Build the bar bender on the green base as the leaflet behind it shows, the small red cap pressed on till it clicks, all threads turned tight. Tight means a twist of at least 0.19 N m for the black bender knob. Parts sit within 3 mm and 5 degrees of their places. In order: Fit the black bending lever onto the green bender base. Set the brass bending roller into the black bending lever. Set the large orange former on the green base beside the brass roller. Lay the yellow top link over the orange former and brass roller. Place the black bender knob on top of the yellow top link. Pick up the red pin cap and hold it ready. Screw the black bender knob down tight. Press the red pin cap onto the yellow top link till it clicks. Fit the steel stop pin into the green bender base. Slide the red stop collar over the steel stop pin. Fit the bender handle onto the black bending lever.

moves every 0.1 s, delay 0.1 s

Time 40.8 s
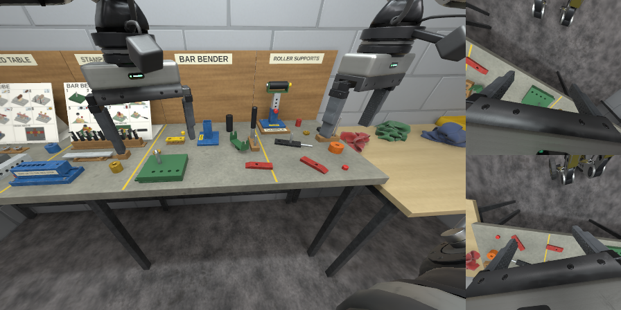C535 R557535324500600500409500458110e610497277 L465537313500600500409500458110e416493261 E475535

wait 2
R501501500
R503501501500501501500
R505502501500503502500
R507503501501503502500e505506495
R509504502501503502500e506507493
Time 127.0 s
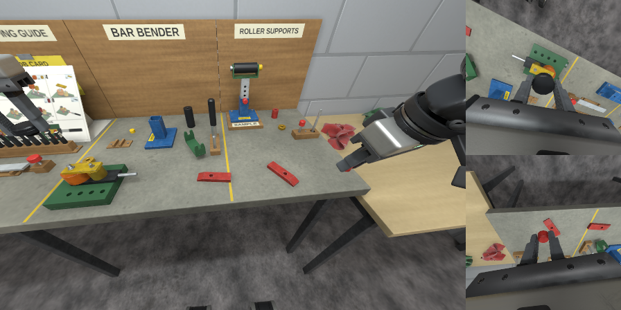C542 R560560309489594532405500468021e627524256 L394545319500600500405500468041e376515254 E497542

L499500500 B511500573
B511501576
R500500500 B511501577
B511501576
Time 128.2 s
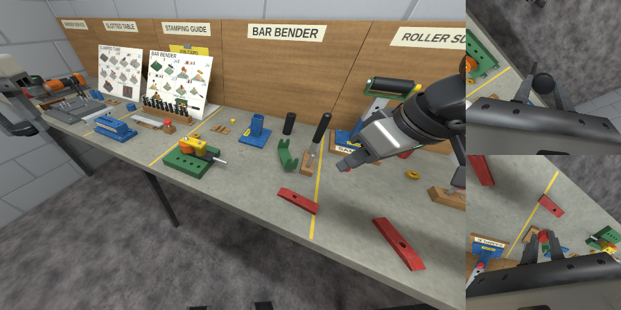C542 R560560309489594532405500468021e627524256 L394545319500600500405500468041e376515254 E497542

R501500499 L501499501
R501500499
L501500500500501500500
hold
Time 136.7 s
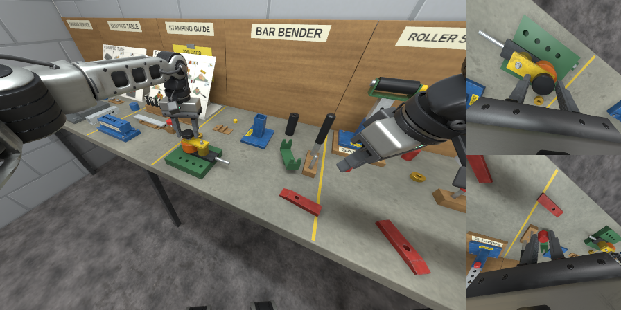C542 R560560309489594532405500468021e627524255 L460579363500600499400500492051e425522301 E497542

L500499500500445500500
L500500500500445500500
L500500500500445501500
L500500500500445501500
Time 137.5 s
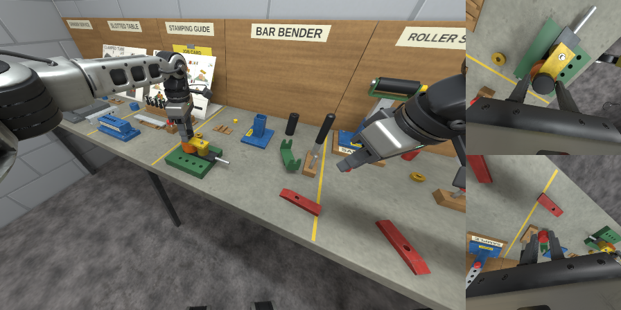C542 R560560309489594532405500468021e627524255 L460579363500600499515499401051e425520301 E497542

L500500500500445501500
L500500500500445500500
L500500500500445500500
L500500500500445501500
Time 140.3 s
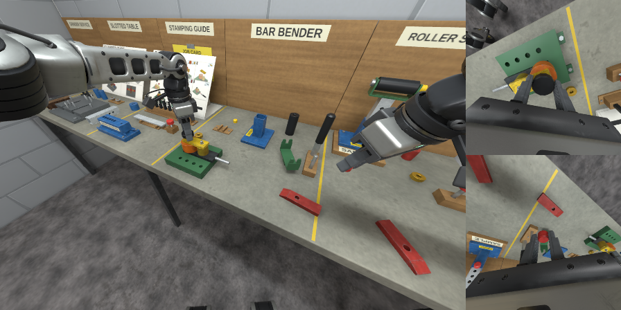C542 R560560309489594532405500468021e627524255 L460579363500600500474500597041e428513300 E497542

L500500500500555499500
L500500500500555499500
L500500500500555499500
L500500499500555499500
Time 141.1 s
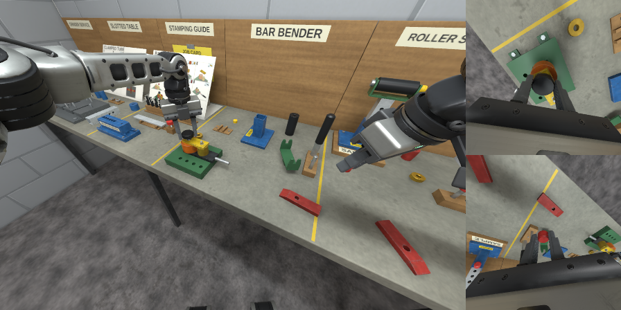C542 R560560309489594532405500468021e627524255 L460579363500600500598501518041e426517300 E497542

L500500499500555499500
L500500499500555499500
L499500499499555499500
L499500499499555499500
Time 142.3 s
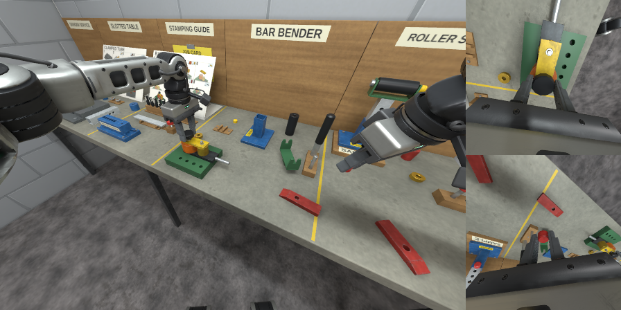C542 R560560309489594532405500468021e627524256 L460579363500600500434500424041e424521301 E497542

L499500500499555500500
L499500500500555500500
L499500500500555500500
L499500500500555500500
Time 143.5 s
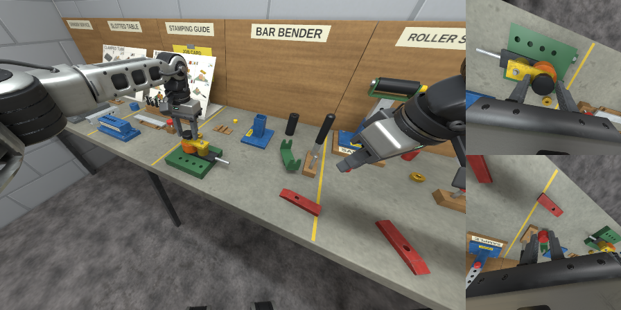C542 R560560309489594532405500468021e627524255 L460580363500600499407500536051e424524301 E497542

L500500500500496500500
L500500500500477500500
L500500500500456500500e501495500
L500500500500447500500
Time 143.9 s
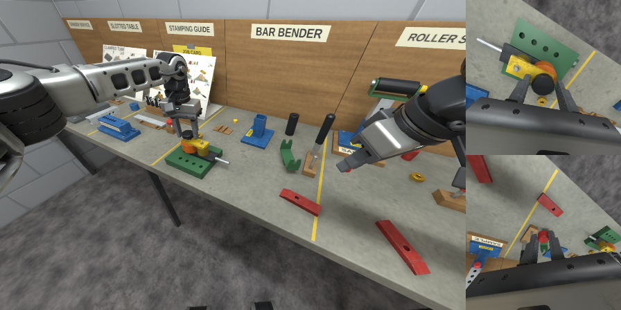C542 R560560309489594532405500468021e627524255 L460579363500600500400500503051e424522301 E497542

L500499500500445501500
L500499500500445501500
L501500500500445500500
L500501500500445500500
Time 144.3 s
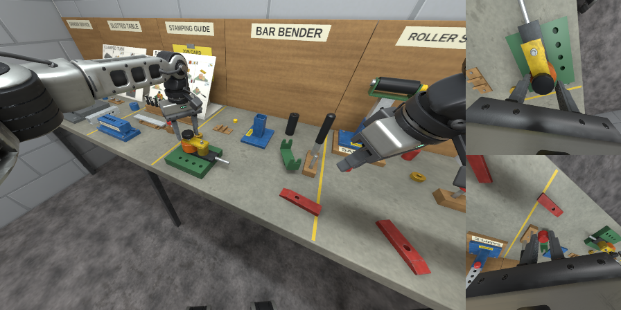C542 R560559309489594532405500468021e627524256 L460579363500600500430500429051e425521301 E497542

L499500500500445500500
L500500500500445500500
L500500500500445500500
L500500500500445501500e503495501
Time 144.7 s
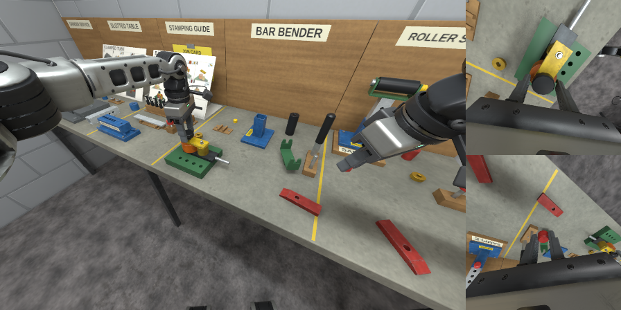C542 R560559309489594532405500468021e627524256 L460579363500600500504500400051e425521301 E497542

L500500500499445501500
L500500500500445500500
L500500500500445500500
L500500500500445500500
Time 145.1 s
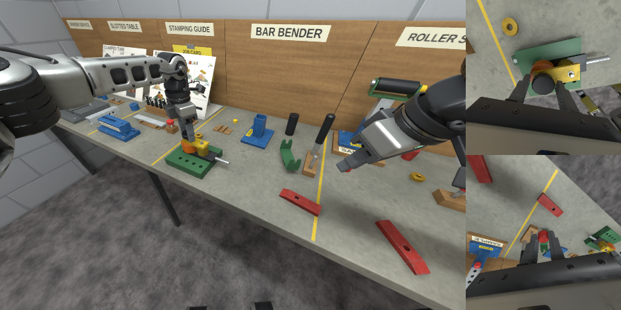C542 R560560309489594532405500468021e627524255 L460579363500600499576499435051e425519301 E497542

L500500500500445501500
L500500500500445501500
L500500500500445501500e503493499
L500500500500445500500
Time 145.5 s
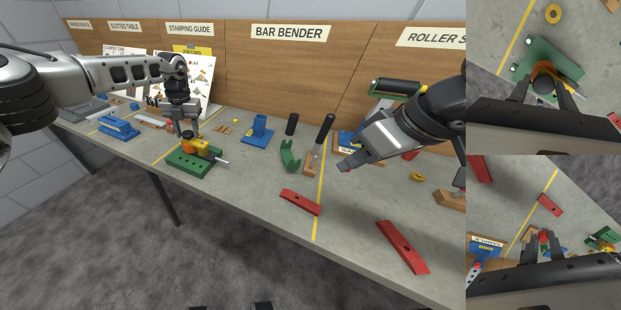C542 R560560309489594532405500468021e627524255 L460580363500600499599500512051e426517300 E497542

L500499500500445500500
L500500500500445500500
L500500500500445501500
L501500500500445501500
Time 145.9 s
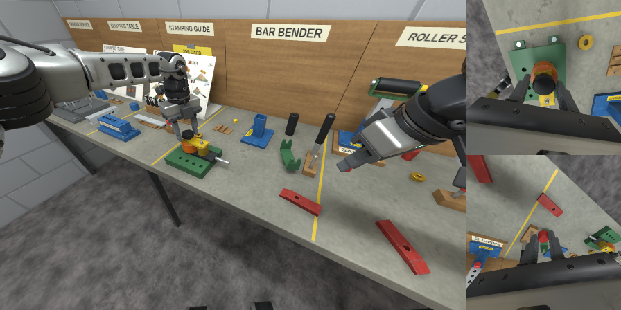C542 R560560309489594532405500468021e627524255 L460579363500600500559500581051e427516300 E497542

L500500500500445500500
L500500500500445500500
L499500500499445500500
L500500500499445500500
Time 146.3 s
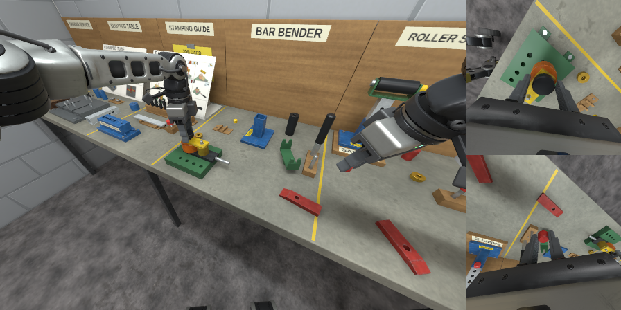C542 R560560309489594532405500468021e627524256 L460579363500600499481501598051e427514300 E497542

L500500500500448501500e505492499
L500500500500467501500
hold
hold
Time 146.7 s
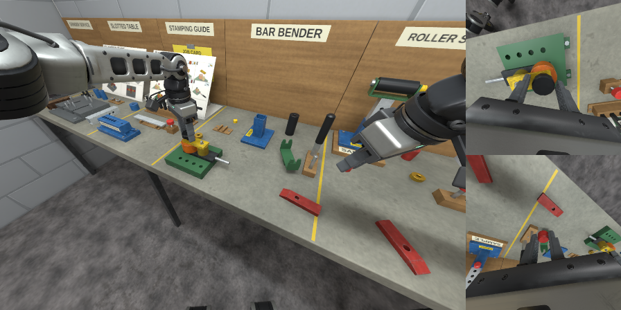C542 R560560309489594532405500468021e627524256 L460579363500600499436500577051e429512300 E497542

L500500500500500500460
L500500500500500500460
L500500500500500500460
L500500500500500500490
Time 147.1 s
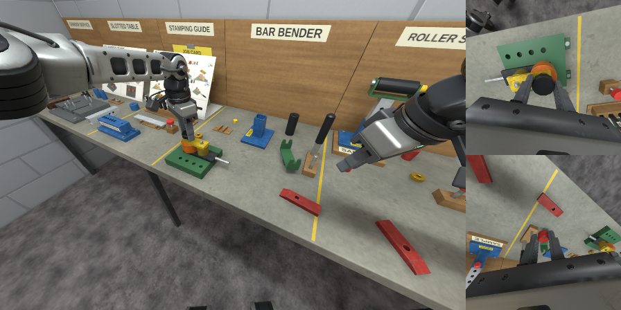C542 R560560309489594532405500468021e627524256 L460579363500600499436500577041e429512300 E497542

L500500500500504500490
L500500500500523499490
L500500500500544499500
L500500500500553499500
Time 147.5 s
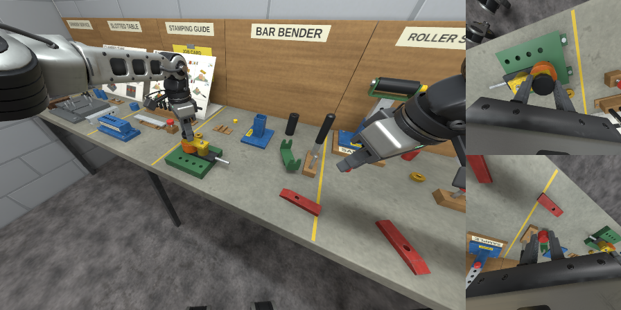C542 R560560309489594532405500468021e627524255 L460579363500600499465501594041e428513300 E497542

L500500500500555499500
L500500500500555499500
L500500500500555499500
L500500500500555499500
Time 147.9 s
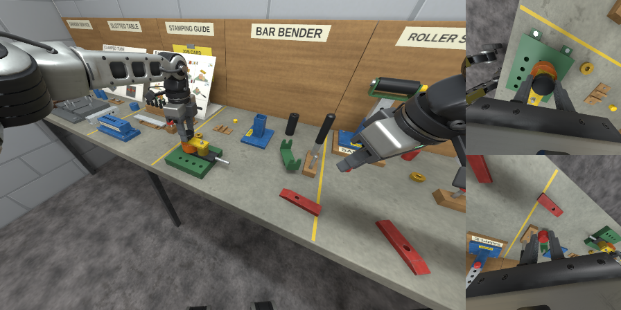C542 R560560309489594532405500468021e627524255 L460580363500600499545501589041e427516300 E497542

L500500499500555499500
L500500499500555499500
L500500499500556499500
L500500499500556499500
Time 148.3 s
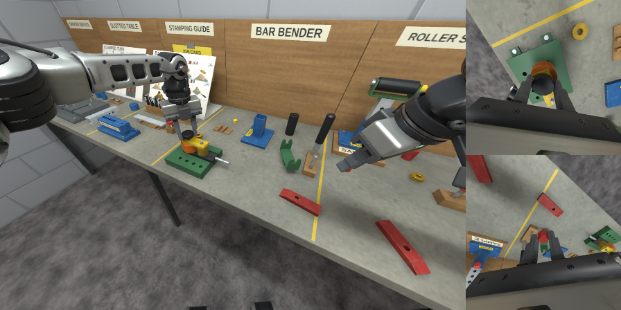C542 R560560309489594532405500468021e627524255 L460580363499600499596501528041e426518300 E497542

L500500499500555499500
L500500499500555499500e498501500
L500500499499555499500
L499500499499555499500
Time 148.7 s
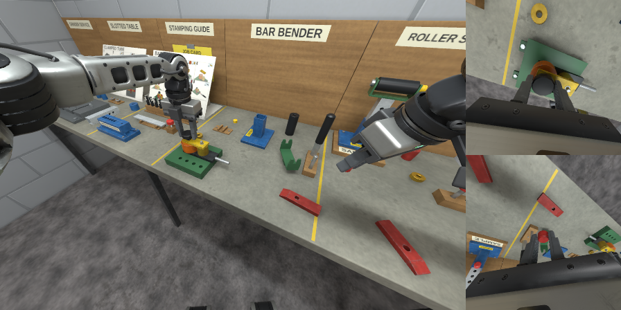C542 R560560309489594532405500468021e627524255 L460580363499600500586501449041e426519301 E497542

L499500499499555498500
L499500499499555498500
L499500499499555499500
L499500499499555500500
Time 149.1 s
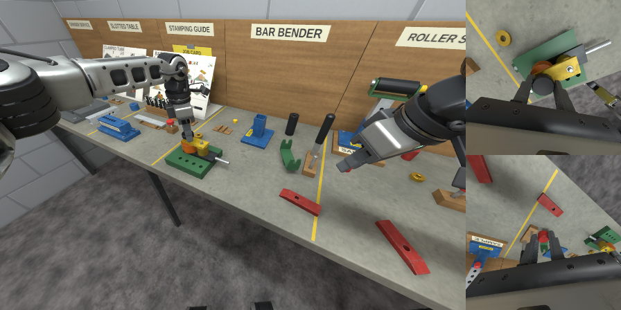C542 R560560309489594532405500468021e627524255 L460580363500600500521500402041e425520301 E497542

L499500499499555500500
L499500500499556500500
L499500500499556500500
L499500500499555500500
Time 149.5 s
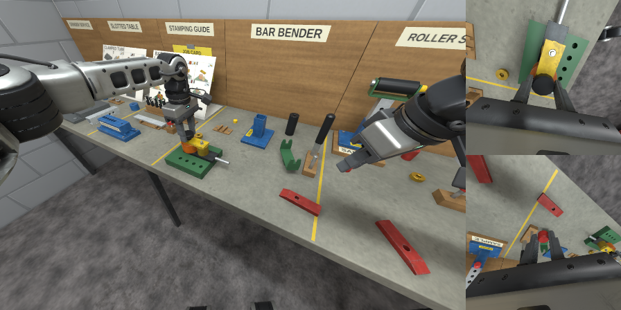C542 R560560309489594532405500468021e627524256 L460580363500600500442500418041e424522301 E497542

L499500500499555500500e502499500
L499500500500555500500
L499500500500555500500
L499500500500555500500
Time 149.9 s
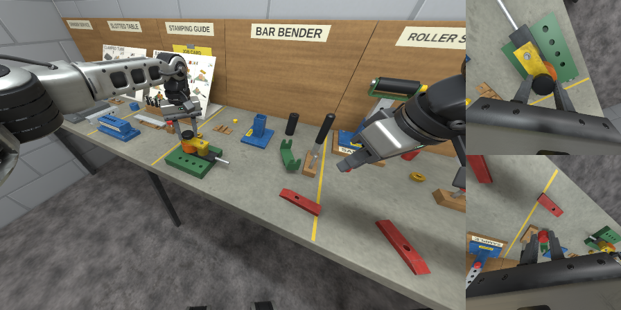C542 R560560309489594532405500468021e627524255 L460580363500600499401500487041e424522301 E497542

L499500501500552500500
L500500501500533500500
hold
hold
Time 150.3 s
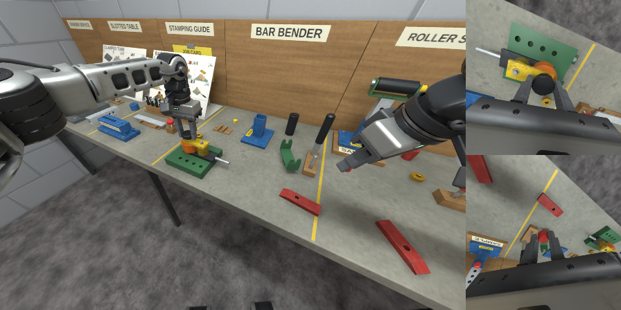C542 R560560309489594532405500468021e627524256 L460580363500600499406500535041e425523301 E497542

hold
L500500500500500500510
hold
hold
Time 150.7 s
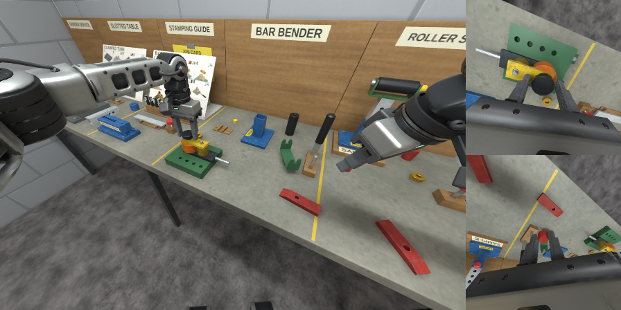C542 R560560309489594532405500468021e627524255 L460580363500600499407500536051e424523301 E497542

hold
L500500500500488500500
L500500500500466500500
L500500500500450500500
L500500500500445500500
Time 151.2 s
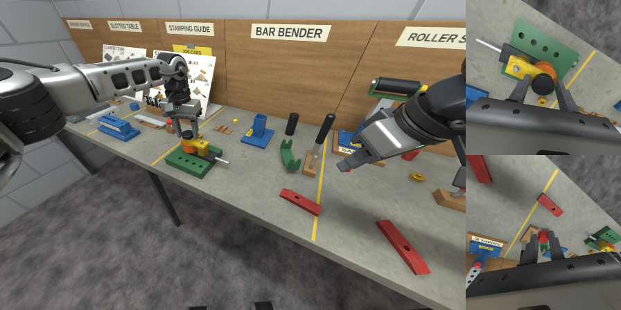C542 R560560309489594532405500468021e627524255 L460580363500600499400500503051e424523301 E497542

L500500500500445500500
L500500500500445501500
L500500500500445501500e502494500
L500500500500445500500
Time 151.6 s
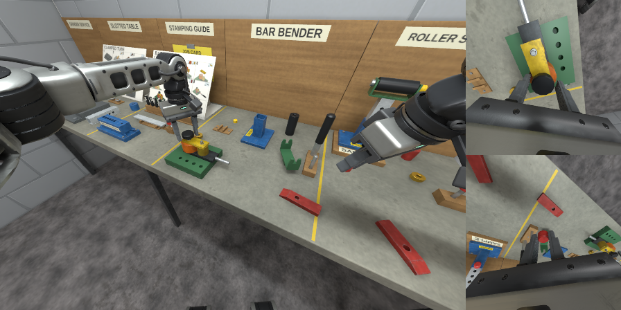C542 R560560309489594532405500468021e627524255 L460580363500600499430499429051e425522301 E497542

L500499500500445500500
L500500500500445500500
L501500500500445500500
L500500500500445500500
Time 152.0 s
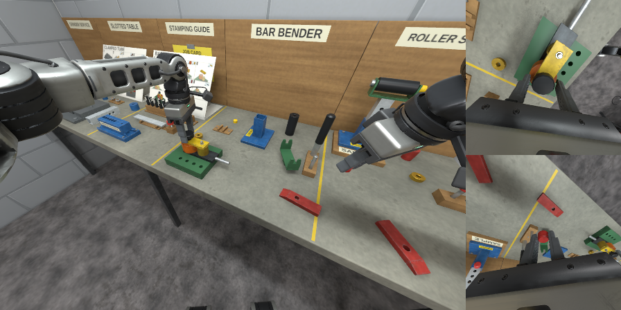C542 R560560309489594532405500468021e627524255 L460580363500600500504500400051e425521301 E497542

L500500500500445501500
L500500500500445501500
L500500500500445500500e502494500
L500500500500445500500
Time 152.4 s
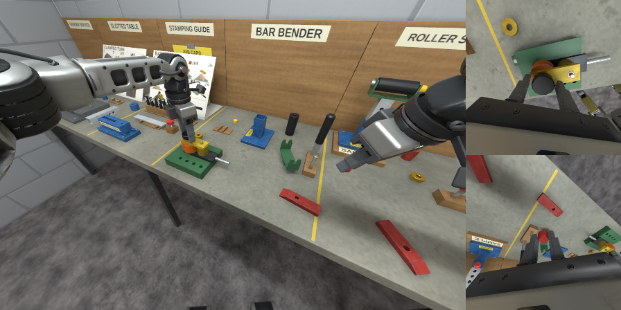C542 R560560309489594532405500468021e627524255 L460580363500600500576500435051e425519301 E497542

L500499500500445500500
L500500500500445500500
L500500500500445501500
L500500500499445501500
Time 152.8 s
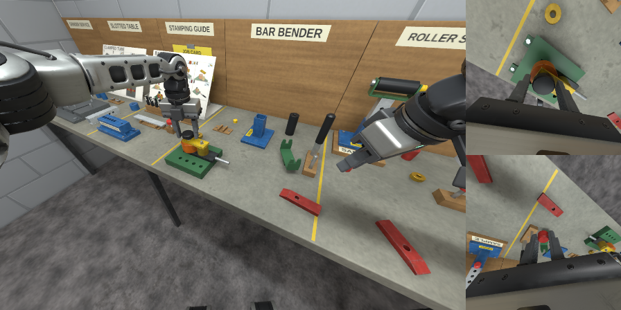C542 R560560309489594532405500468021e627524256 L460580363500600500600500501051e426518300 E497542

L500500500500445500500
L500500500500445500500
L500500500500445501500
L500500500500445501500
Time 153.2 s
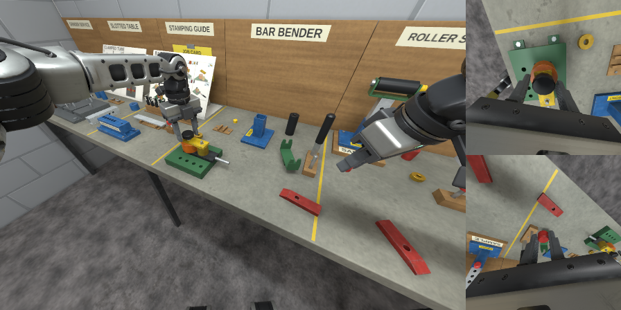C542 R560560309489594532405500468021e627524256 L460580363500600499559500581051e427516300 E497542

L500500500500445500500e503493499
L500500500500445500500
L500500500500445500500
L500500500500445500500
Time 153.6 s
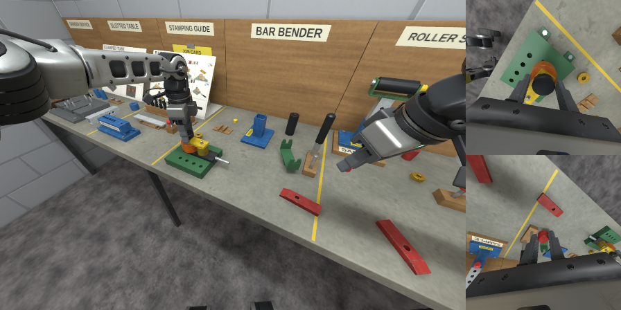C542 R560559309489594532405500468021e627524256 L460580363500600500481500598051e428513300 E497542

L500500500499457500500
L500500500499479500500
hold
hold
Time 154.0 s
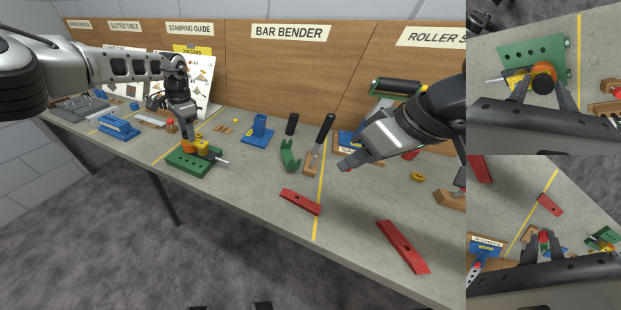C542 R560559309489594532405500468021e627524256 L460579363500600499437501577051e428513300 E497542

L500500500500500500460
L500500500500500500460
L500500500500500500460
L500500500500500500490
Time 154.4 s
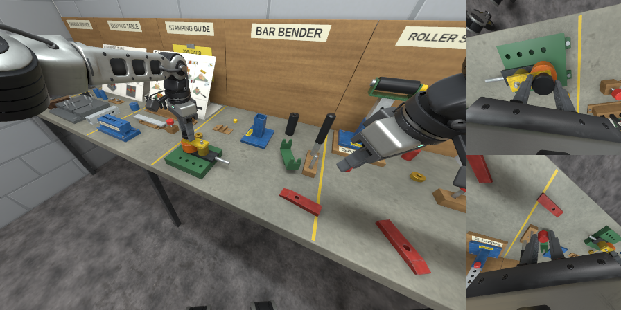C542 R560559309489594532405500468021e627524256 L460579363500600499437501577041e428513300 E497542

L500500500500513500490
L500500500500534500490
L500500500500549500500
L500500500500554500500
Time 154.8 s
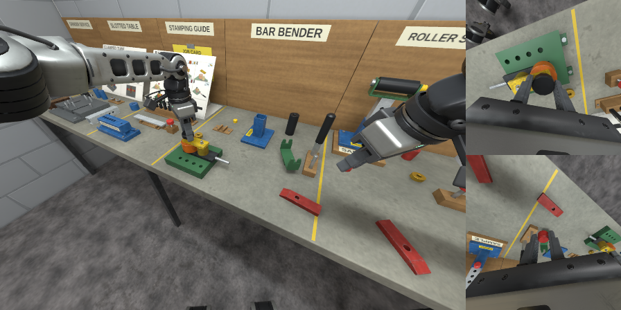C542 R560559309489594532405500468021e627524255 L460579363500600499465501594041e428514300 E497542

L500500500500555499500
L500500500500556499500
L500500500500556499500
L500500500500555499500
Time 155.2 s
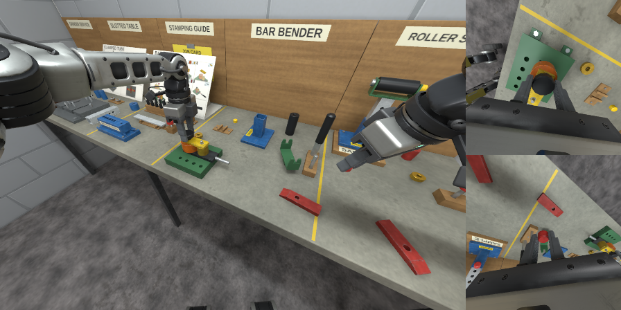C542 R560559309489594532405500468021e627524255 L460580363500600499545501589041e427516300 E497542

L500500500500555499500
L500500499500555499500e498500500
L500500499500555499500
L500500499500555498500
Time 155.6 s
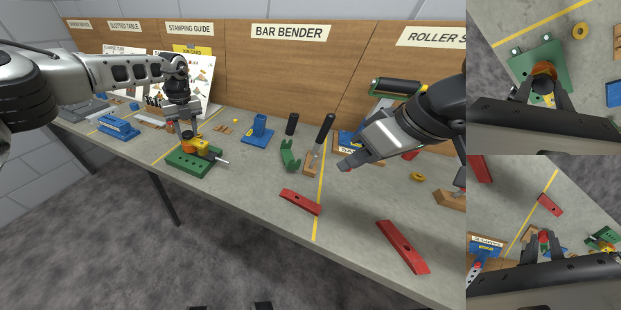C542 R560560309489594532405500468021e627524255 L460580363499600499596501528041e426517300 E497542

L500500499500555498500
L500500499500555498500
L500500499499555498500
L500500499499555499500
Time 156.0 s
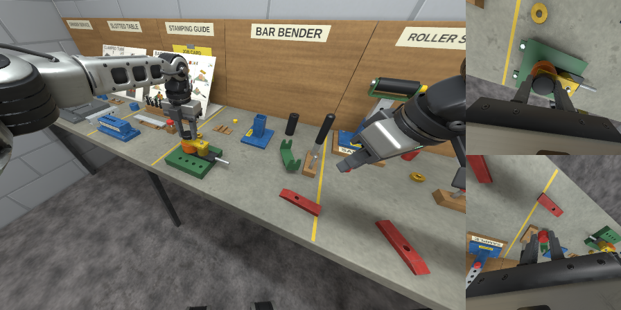C542 R560560309489594532405500468021e627524255 L460580363499600500586501449041e426519301 E497542

L499500499499555499500
L499500499499555499500
L499500499499555499500
L499500499499555499500
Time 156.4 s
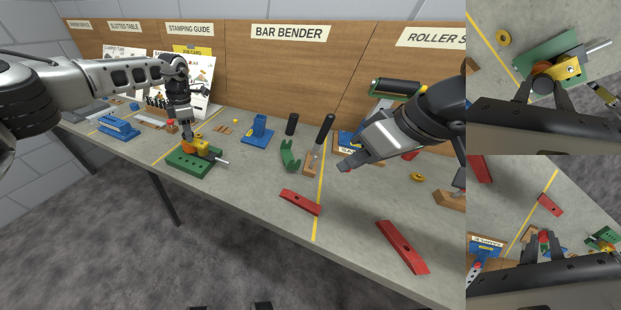C542 R560560309489594532405500468021e627524255 L460580363499600501521501402041e424521301 E497542

L499500500499556499500
L499500500499556500500
L499500500499555500500
L499500500499555500500e502499500
